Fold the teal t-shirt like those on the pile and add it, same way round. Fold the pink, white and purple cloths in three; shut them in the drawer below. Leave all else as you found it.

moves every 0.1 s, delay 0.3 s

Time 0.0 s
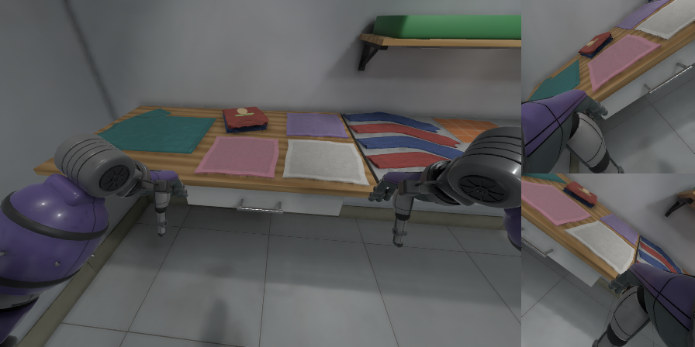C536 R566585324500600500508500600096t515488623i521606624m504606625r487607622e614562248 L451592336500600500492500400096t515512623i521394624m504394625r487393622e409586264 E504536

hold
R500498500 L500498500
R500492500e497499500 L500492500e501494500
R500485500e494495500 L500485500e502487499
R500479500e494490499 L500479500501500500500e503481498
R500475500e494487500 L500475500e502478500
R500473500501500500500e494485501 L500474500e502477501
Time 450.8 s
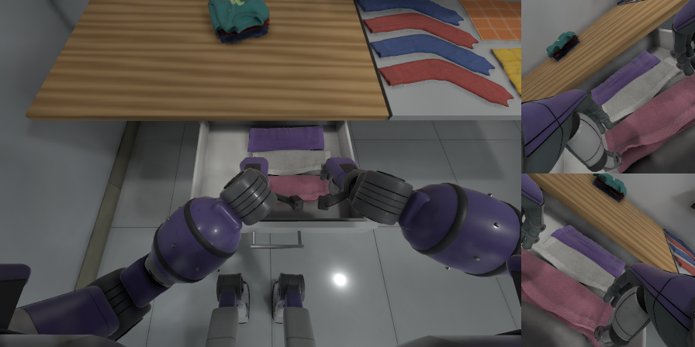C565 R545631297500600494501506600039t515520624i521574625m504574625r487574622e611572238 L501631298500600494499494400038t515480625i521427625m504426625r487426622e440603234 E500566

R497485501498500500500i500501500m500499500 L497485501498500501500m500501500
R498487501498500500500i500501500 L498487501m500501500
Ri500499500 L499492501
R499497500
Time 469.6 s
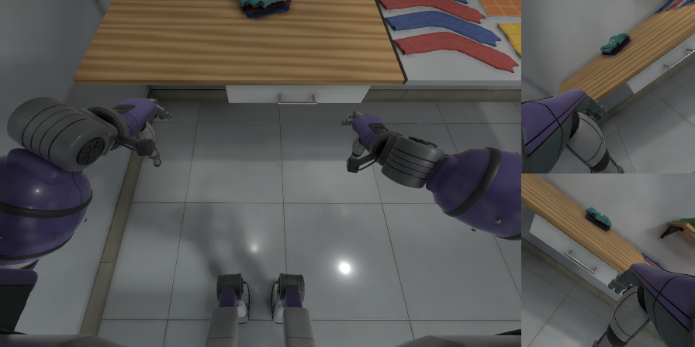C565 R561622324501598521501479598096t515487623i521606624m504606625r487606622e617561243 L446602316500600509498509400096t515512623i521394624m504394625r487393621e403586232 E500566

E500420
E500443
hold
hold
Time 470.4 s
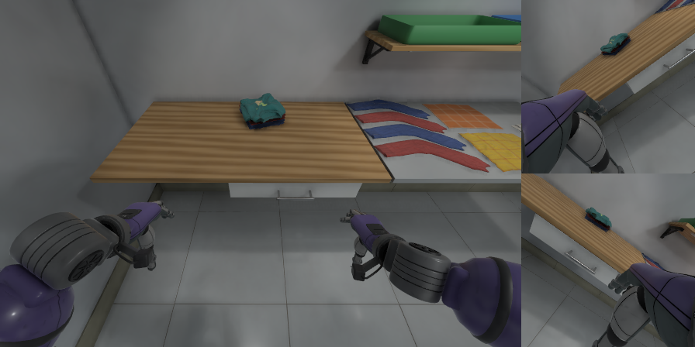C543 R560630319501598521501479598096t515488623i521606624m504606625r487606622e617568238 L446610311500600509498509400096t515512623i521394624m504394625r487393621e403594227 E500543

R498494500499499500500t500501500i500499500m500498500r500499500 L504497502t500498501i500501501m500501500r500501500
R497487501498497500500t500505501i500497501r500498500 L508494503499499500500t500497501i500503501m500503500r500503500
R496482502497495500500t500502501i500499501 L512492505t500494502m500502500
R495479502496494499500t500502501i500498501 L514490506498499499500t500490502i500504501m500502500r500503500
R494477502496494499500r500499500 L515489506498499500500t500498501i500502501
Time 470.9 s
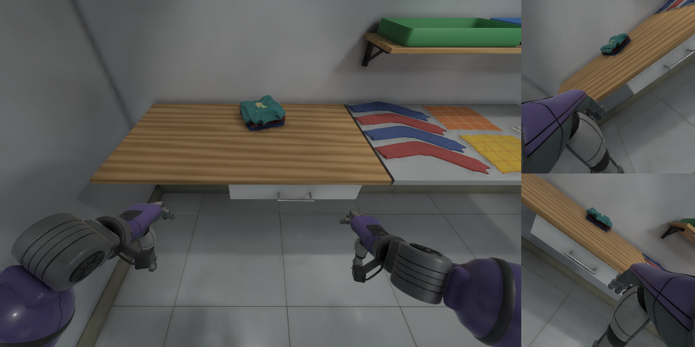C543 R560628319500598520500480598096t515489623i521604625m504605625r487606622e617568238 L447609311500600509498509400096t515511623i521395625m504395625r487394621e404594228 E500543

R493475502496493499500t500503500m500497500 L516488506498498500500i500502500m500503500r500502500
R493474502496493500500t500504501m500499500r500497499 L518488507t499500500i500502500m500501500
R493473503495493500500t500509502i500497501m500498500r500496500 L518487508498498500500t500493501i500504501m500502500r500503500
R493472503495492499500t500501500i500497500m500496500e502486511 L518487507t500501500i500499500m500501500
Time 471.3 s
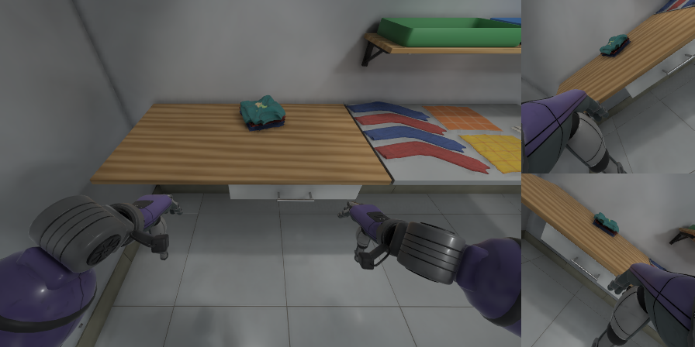C543 R558619319500599515492485599096t515491624i521602625m504604625r487604622e619564241 L453605313500600506500506400092t515505625i521399626m504397625r487398621e408596237 E500543

R492472503496492499500t500501499i500498500m500495500r500497500 L518487507498498500500t500496501i500503501m500503501r500503500
R493473502496493499500i500500499m500496500 L518488507t500502499i500500499m500502500
R493474501496493500500t500501499m500496500r500497500 L517488507498499500500i500499500m500501500r500503500
R494476502496493500500t500501500i500504498 L515489507498499500500t500494501i500502501m500502500
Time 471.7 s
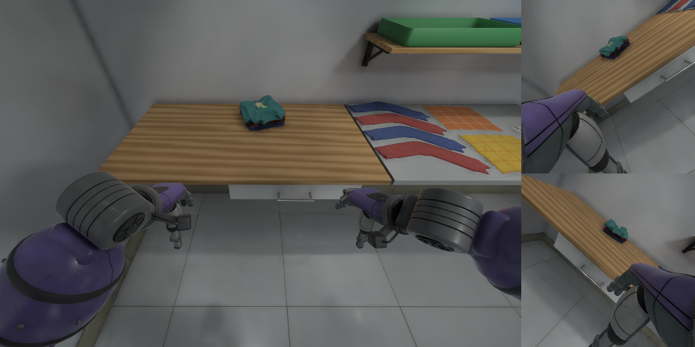C543 R555608320500600509481491598087t515497625i521598627m504600625r487600622e619559245 L460600316500600504503504400089t515504625i521401626m504399625r487401621e415597248 E500543

R494478502496494500500t500502500i500501498m500497500r500497500 L515490506498499499500t500499500i500503500m500504500r500503500
R495482502497495499500t500507501i500506499m500499500 L513491505499499499500t500499499i500502499m500504500e510495518
R495484502498496499500t500501500i500506498m500499500 L510493504499499500500m500503500e506494515
R497491501i500499499 L505495503t500502499i500499499m500500499
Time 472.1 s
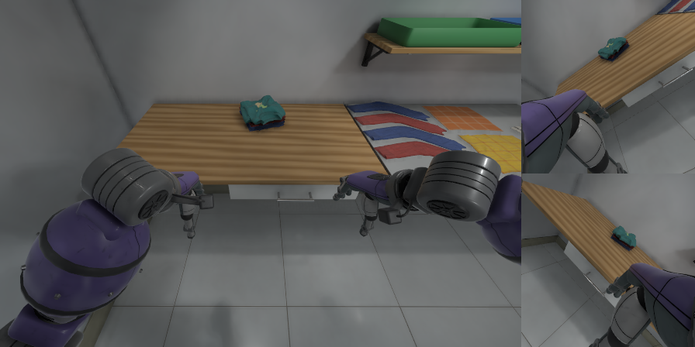C543 R552598321500600503471497596083t515498624i521595627m504596625r487597622e619555249 L467595319500600501505501400083t515500626i521402627m504402626r487404621e423596258 E500543

R499497500499499500500 L502498501t500495501i500503501m500503500
Ri500496500 Lt500499500i500502500m500501500
Ri500498500
Lt500502499m500499500 B501500500
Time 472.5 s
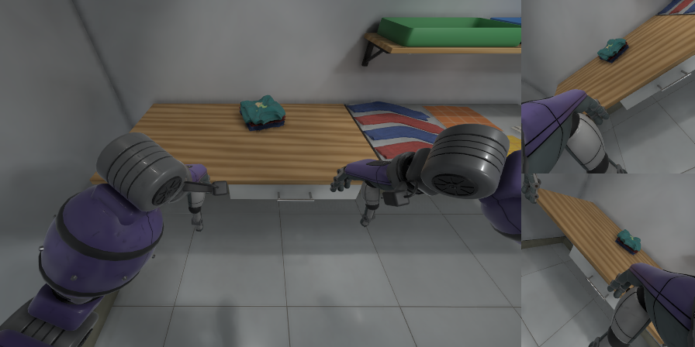C543 R550592321500600500467500594081t515500624i521598626m504595625r487595622e618554252 L471592320500600500506500400082t515501624i521404625m504405625r487405621e426594264 E500543

B505500500
Lt500501500 B512500501
B520500501
B529500501
B538500501
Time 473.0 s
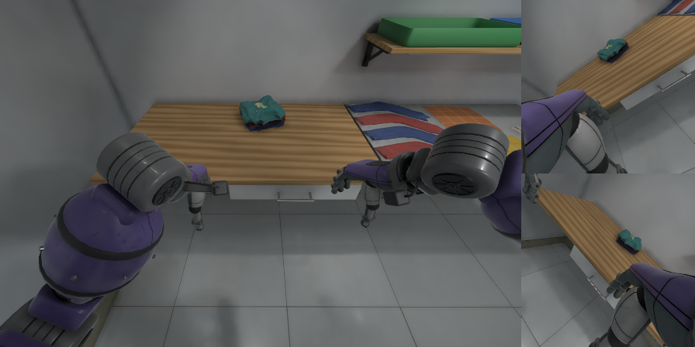C542 R550592321500600500466500594080t515499624i521595625m504595625r487595622e618554253 L471592320500600500506500400080t515500624i521406625m504406625r487405621e426594265 E500543

B545500502
B551500503
R500500501 L500501501 B557500503
B562500503
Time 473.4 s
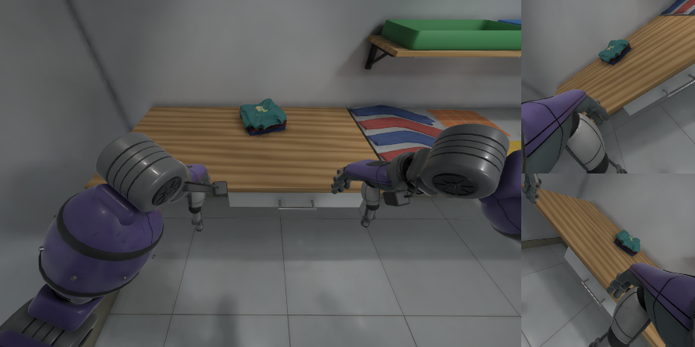C542 R550592321500600500466500594080t515499624i521595625m504595625r487595622e618554253 L471592320500600500506500400080t515501624i521406625m504406625r487405621e426594265 E500543

B567500503
B569500503
B572500503
B573500504
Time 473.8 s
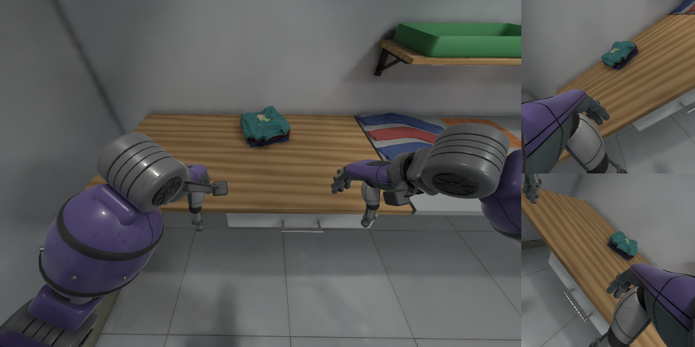C542 R550592321500600500466500594080t515499624i521595625m504595625r487595622e618554253 L471592320500600500506500400080t515501624i521406625m504406625r487405621e426594265 E500543

B574500504
B573500504
B570500503
B567500503
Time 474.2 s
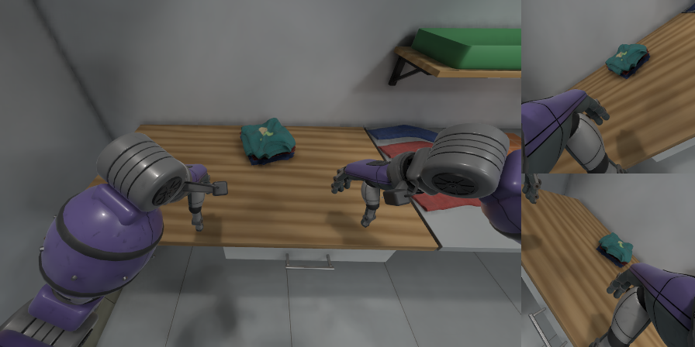C543 R550592321500600500466500594080t515499624i521595625m504595625r487595622e618554253 L471592320500600500506500400080t515501624i521406625m504406625r487405621e426594264 E500543

B563499503
B558499503
B553500502
B546500502
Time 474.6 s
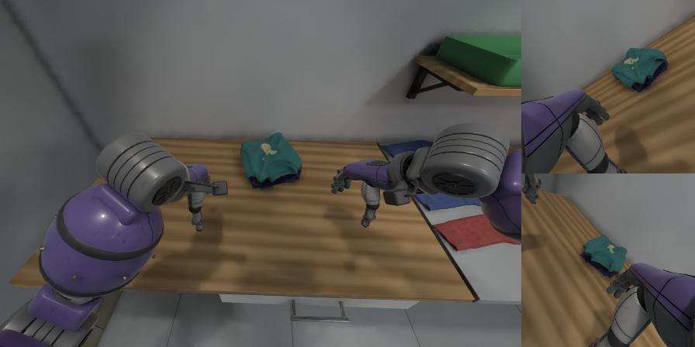C543 R550592321500600500466500594080t515499624i521595625m504595625r487595622e618554253 L471592320500600500506500400080t515501624i521406625m504406625r487405621e426594264 E500543

B538500502
B531500502
B522500501
B514500500
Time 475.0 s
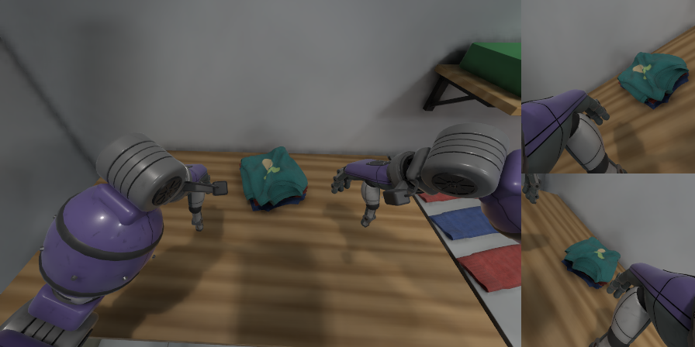C543 R550592321500600500466501594080t515499624i521595625m504595625r487595622e618554252 L471592320500600500506500400080t515501624i521406625m504406625r487405621e426594264 E500543

hold
hold
B500500500
E500509
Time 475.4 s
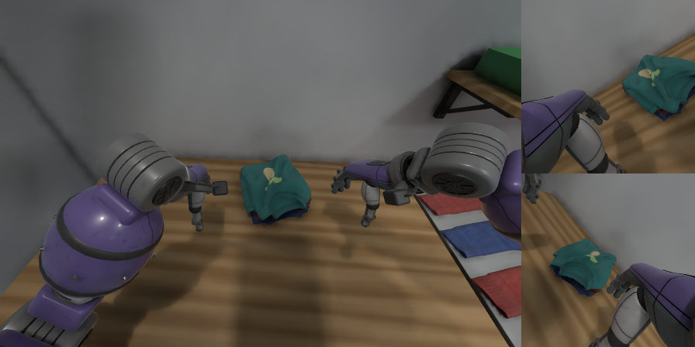C543 R550592321500600500466501594080t515499624i521595625m504595625r487595622e618554252 L471592320500600500506500400080t515501624i521406625m504406625r487405621e426594264 E500543

E500530
E500552
E500559
E500545
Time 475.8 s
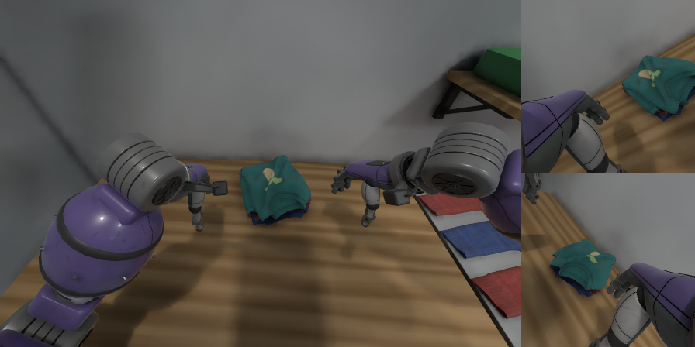C543 R550592321500600500466500594080t515499624i521595625m504595625r487595622e618554253 L471592320500600500506500400080t515501624i521406625m504406625r487405621e426594264 E500543

hold
hold
hold
hold
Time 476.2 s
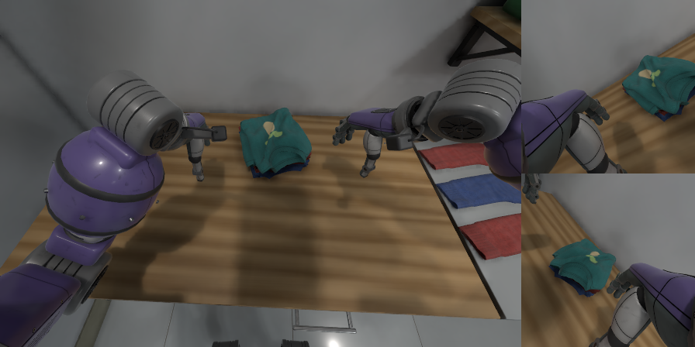C555 R550588323500600500466500594080t515499624i521595625m504595625r487595622e618549255 L471588323500600500506500400080t515501624i521406625m504406625r487405621e426590266 E500555

hold
hold
R495500509 L506501507
R491501519499499501500 L512501514500500499500
R488502526499498502500 L516502518500501498500
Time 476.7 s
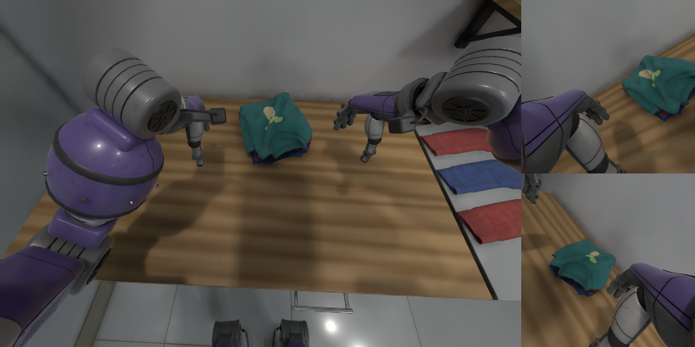C557 R550587324500600500466500594080t515499624i521595625m504595625r487595622e618549255 L471587323500600500506500400080t515501624i521406625m504406625r487405621e426589267 E500557

R487503528 L517503520500501498500
R485503530500499502500 L519504521500501498500
R485504531500498502500 L519505522500501498500
R485505532499498502500 L520506523501501497500
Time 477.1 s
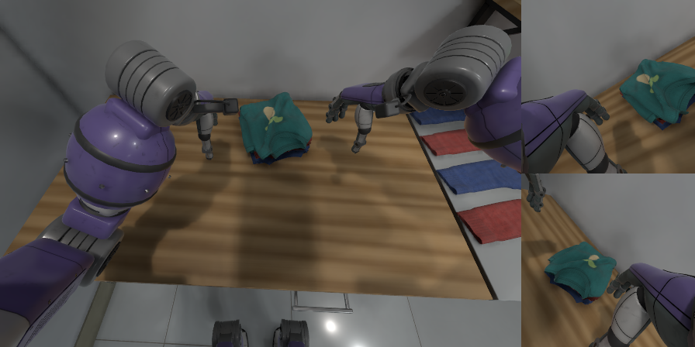C557 R547588332499600499465501594080t515499624i521595625m504595625r487595622e614552261 L476588329501600500505500400080t515501624i521406625m504406625r487405621e430589270 E500557

R485506532499498502500 L520506523501501497500
R485507531500498502500 L519508522501501497500
R486508530500498503500 L519509521501501497500
R486510529500498503500 L518510521501501497500e506493509
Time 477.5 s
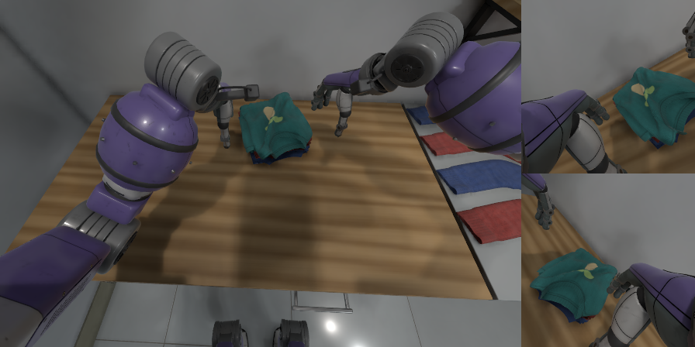C557 R540589345496600497463501593080t515499624i521595625m504595625r487595622e606556271 L484590338505600500504499400080t515501624i521406625m504406625r487405621e436587274 E500557

R487510527500498503500 L517510520500501497500e500490511
R488511525500498502500 L515512518500501497500e497489511
R489512523499498502500 L514512516501501497500e498491508
R491512520499498503500 L512512515501501497500e500495505
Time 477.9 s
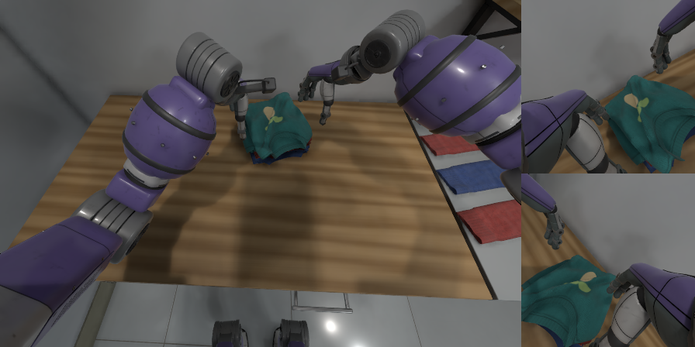C557 R534593357492600496459501591080t515499624i521595625m504595625r487595622e596558279 L492594347508600500502500400080t515501624i521405625m504406625r487405621e441586278 E500557

R493512516500498503500 L510513513501501497500
R493514513500499502500 L509515510500501497500
R494516512 L507516508
R495518510 L505517507
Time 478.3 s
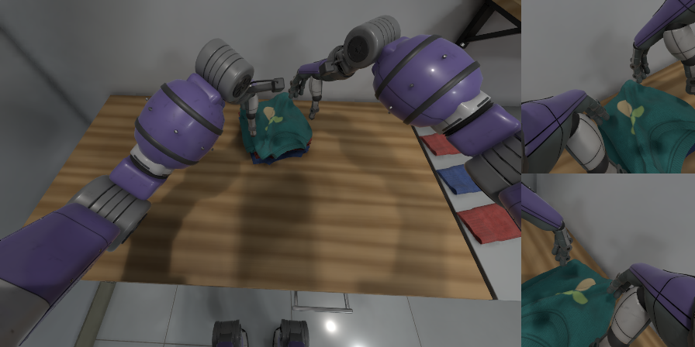C557 R530598366489599494457501590080t515499624i521595625m504595625r487595622e588559285 L498599354512599500501500400080t515501624i521405625m504406625r487405621e441582281 E500557

R496519507 L505518506
R498516504 L504516504
R499514502 L502514502
R500511501 L500511500
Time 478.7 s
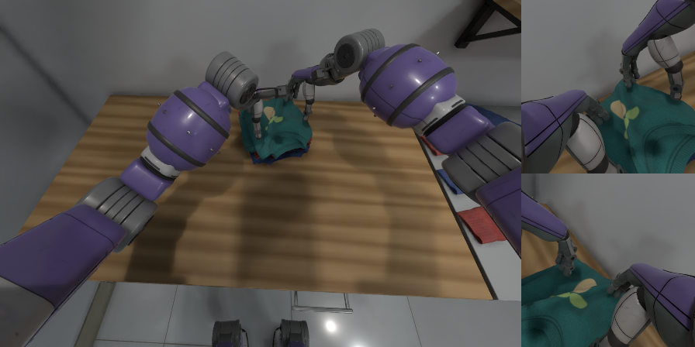C557 R528605371488599493456500590080t515499624i521595625m504595625r487595622e582561288 L501606357514599499500499400080t515501624i521405625m504406625r487405621e444582281 E500557

R499510500 L500510499
R500508500 L500509500
R500506500 L500507500
R500505500 L500505500
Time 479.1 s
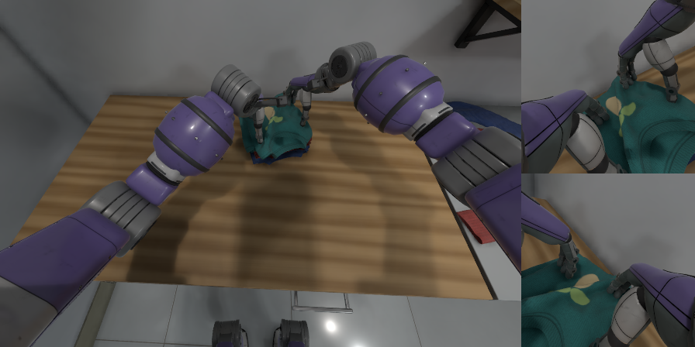C557 R527610372488599494456500590080t515499624i521595625m504595625r487595622e579563288 L502611358514599500500500400080t515501624i521405625m504406625r487405621e445584280 E500557

R500504500 L500504500
hold
hold
hold
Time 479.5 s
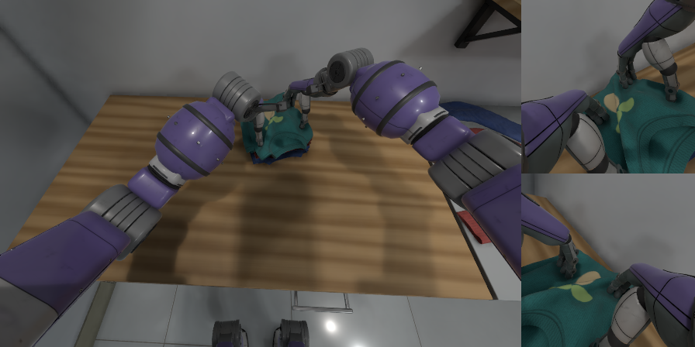C557 R527613372488599494456500590080t515499624i521595625m504595625r487595622e579564287 L502614358514599500500500400080t515501624i521405625m504406625r487405621e445585279 E500557

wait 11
Rm500499500
hold
hold
R500502500e501497501 L500501500
L500502500
R500503501
R500503500m499500500 L500503500
R500503500
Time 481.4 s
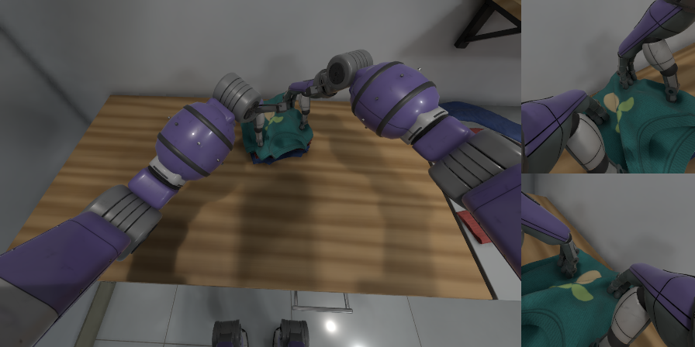C557 R527614372488599494456500590080t515499624i521595625m504594625r487595622e579564287 L502614358514599500500500400080t515501624i521406625m504406625r487405621e445585279 E500557

hold
Rm500501500 L499501500500501500500
L498501500500502500500
L497501500500503500500
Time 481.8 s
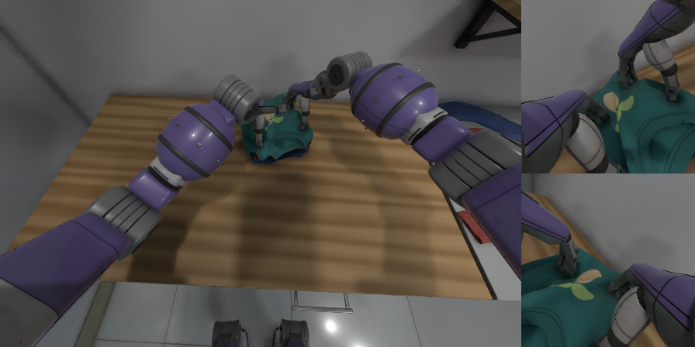C557 R527615372488599494456500590080t515499624i521595625m503594625r487595622e579564287 L502615358514599500500500400080t515501624i521406625m504406625r487405621e445585279 E500557

L497500500
R501500500t499500500 L496500500500502500500
Rm501500501 L496501500500502500500
R501500501 L495501501500502500500
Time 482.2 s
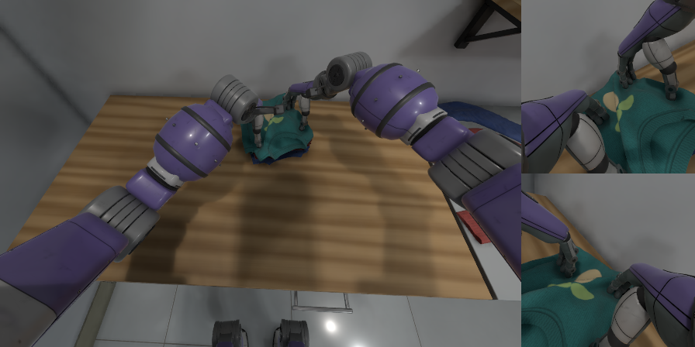C557 R527615372488599494456500590080t515499624i521595625m503594625r487595622e579564287 L501615358514599500497500400080t515501624i521405625m504406625r487405621e444585279 E500557

R501501501 L495500501500502500500
L495500500500502500500
R501500500 L495500500500502500500
R501500500m500500499 L495501500
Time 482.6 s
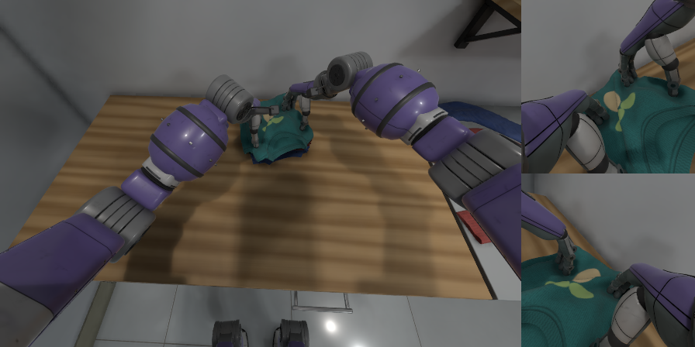C557 R528614372488599494456500590080t515499624i521595625m504594626r487595622e579564287 L499615358514599499494500400080t515501624i521405625m504406625r487405621e442585278 E500557

R501500500 L496501500500501500500t499499500
hold
hold
Rt500501500m499500500
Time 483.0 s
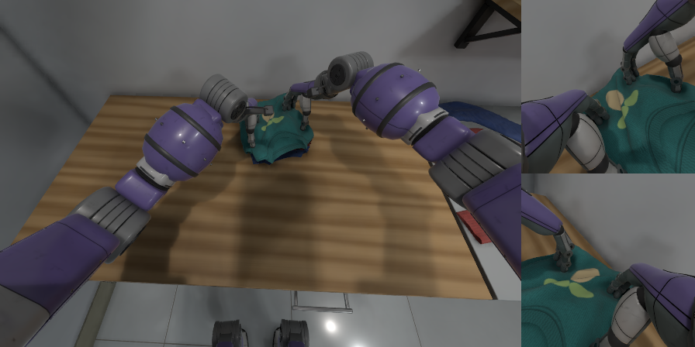C557 R528614372488599494456500590080t515499624i521595625m505594625r487595622e579564287 L497615358514599499492500400080t515501624i521405625m504406625r487405621e440585278 E500557

Lt500501500
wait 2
R501501501 L499500500499499500500
R501501501500501500500t500499500
R501500501500502500500 L498500500500499500500
R501500500 L498500500500498500500
R501500500500501500500
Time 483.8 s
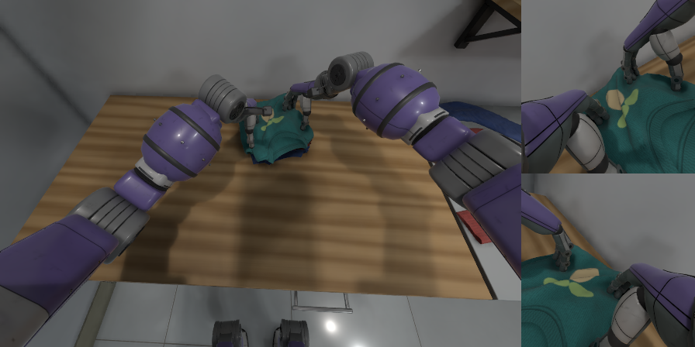C557 R528615372488599494456500590079t515500624i521595625m504594625r487595622e579564287 L497615358514599499492500400081t515501624i521405625m504406625r487405621e440585278 E500557

R501500500500501500500t500500501 L499500500500499500500
R501500500500501500500 L499500501500499500500
R501501500500501500500
Rt500499500m500499500r500498500 L500500500
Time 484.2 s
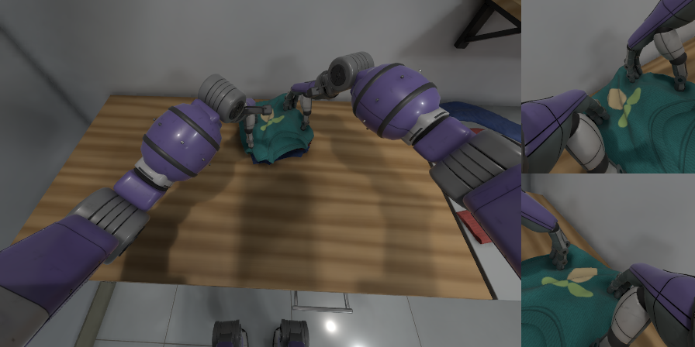C557 R529615372487599494458500591080t515499624i521595625m504594625r487595622e579564287 L496615358514599499494500400081t515501624i521405625m504406625r487405621e440585278 E500557

Rt500507500i500495500m500497500r500494500
R500500500t500515501i500491501m500495500r500495500
Rt501521500i500488501m500493500r500496500
Rt500513499i500492500r500496500
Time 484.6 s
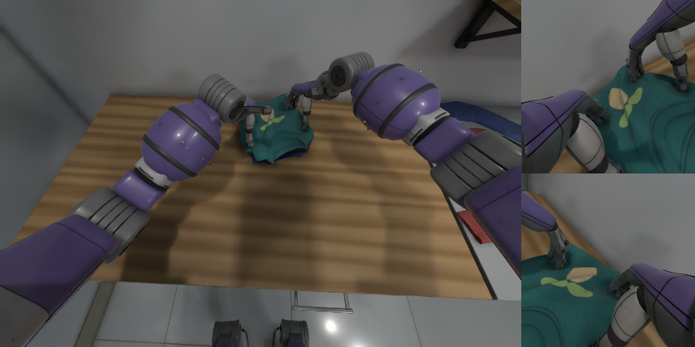C557 R529615372487599494459500591080t515499625i521595625m504594625r487594622e579564287 L496615358514599499495500400081t515501624i521405625m504406625r487405621e440585278 E500557

Rt500503499i500497499m500496500r500495500
Rt500501499i500495499m500492500r500491500 Lm499499500
Rt500500499i500495499m500492500r500489500
Rt500500499i500496500m500493500r500491500
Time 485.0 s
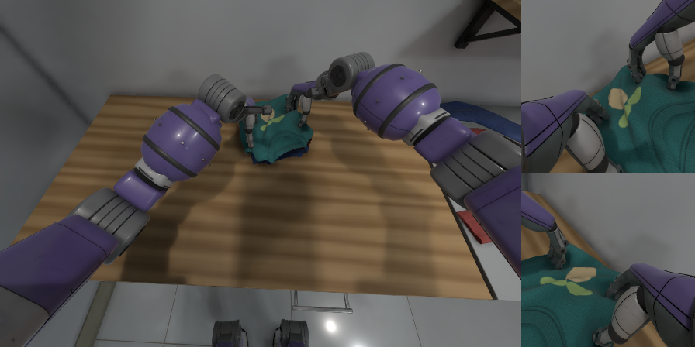C557 R529615372487599494459500591053t516517625i521583626m504588625r488588622e579564287 L496615358514599499495500400081t515501624i521405625m504406625r487405621e440585278 E500557

Ri500497500m500495500r500493500
hold
Rm500497500r500497500
Rr500498500
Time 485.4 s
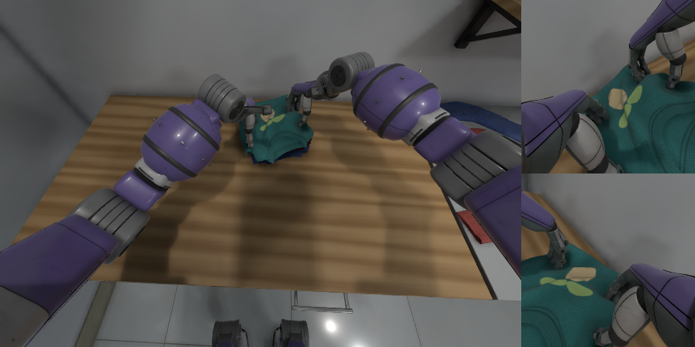C557 R529615372487599494459500591047t516517624i521578625m504580625r488577622e579564287 L496615358514599499495500400081t515501624i521405625m503405625r487405621e440585278 E500557

R500499500r500498500 L500499500m501500500
R500498500 L500498500
R500496500m500499500 L500497500
R500495500 L500495500t500499500
R500494500m500499500 L500494500
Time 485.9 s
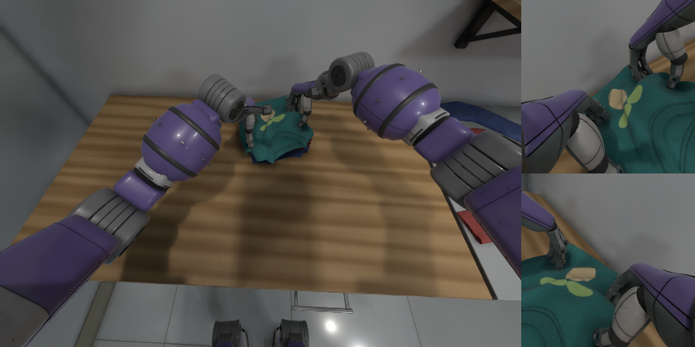C557 R529614372487599494459500591045t516516624i521576625m504577625r488572622e579564287 L496615358514599499495500400081t515501624i521405625m504405625r487405621e440585278 E500557

R500492500i500499500r500499500 L500492500
R500491500 L500491500
R501488500t499496500i500505500m500505500r500510500 L499488500
R502485498t499491500i500511500m500511500r500512501 L498485499
